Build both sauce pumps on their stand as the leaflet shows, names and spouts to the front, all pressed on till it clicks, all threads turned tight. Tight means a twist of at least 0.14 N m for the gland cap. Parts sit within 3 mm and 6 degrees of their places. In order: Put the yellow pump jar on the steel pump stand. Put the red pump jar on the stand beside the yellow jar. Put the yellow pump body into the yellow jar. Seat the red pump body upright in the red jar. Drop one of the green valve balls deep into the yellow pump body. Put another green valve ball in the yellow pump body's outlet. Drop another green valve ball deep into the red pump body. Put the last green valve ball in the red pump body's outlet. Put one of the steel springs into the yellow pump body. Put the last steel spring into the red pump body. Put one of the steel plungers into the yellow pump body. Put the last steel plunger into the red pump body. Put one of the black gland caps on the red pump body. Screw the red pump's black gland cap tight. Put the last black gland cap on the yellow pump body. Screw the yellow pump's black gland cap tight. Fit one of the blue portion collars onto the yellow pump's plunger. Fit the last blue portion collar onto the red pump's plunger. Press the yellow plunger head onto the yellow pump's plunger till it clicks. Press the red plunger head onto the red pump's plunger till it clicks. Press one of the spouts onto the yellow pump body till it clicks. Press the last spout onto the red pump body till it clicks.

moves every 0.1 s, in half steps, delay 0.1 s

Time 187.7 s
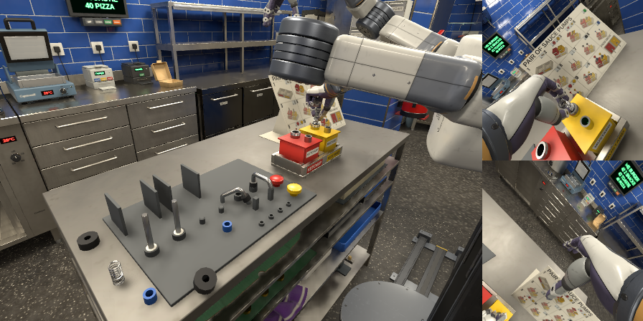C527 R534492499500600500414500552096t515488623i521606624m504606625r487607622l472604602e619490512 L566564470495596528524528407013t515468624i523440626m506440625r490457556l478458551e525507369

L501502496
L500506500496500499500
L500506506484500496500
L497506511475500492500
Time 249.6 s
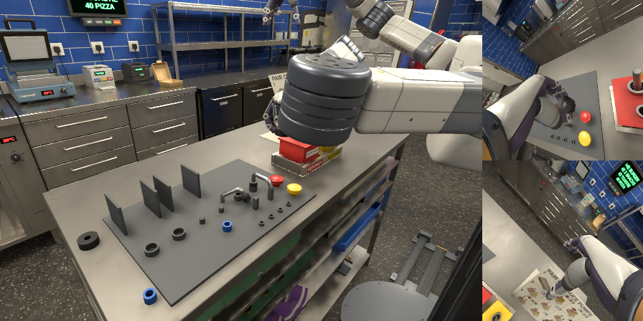C527 R534492499500600500414500552096t515488623i521606624m504606625r487607622l472604602e619490512 L529557422492600500596508474034t515478624i524429625m506430625r490457556l478458551e523515339

L552464600504440491500e541390661
L542472580502452493500e549410621
L530480558503464495500e544432581
L518488537503478495500e532458549
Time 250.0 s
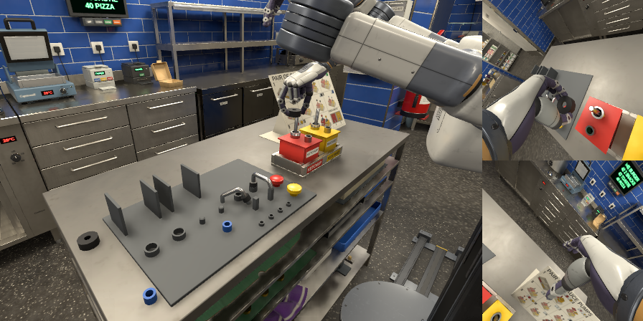C527 R534492499500600500414500552096t515488623i521606624m504606625r487607622l472604602e619490512 L540550442498600499599502515034t515478624i524429625m506430625r490457556l478458551e529494372

L507494517501490498500e516480521
Le505494505
hold
hold
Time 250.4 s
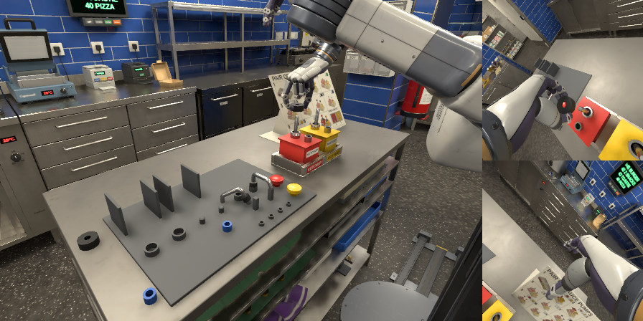C527 R534492499500600500414500552096t515488623i521606624m504606625r487607622l472604602e619490512 L542549447500600500597500525034t515478624i524429625m506430625r490457556l478458551e533489378

hold
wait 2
L501502502
L501506504e505492505
L502508508e508486508
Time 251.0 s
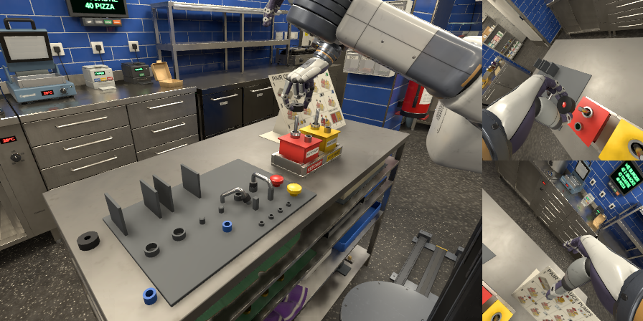C527 R534492499500600500414500552096t515488623i521606624m504606625r487607622l472604602e619490512 L542549447500600500597500525034t515478624i524429625m506430625r490457556l478458551e534488379

L505506509e511484510
L505506509e509488510
L504506507
L502508508
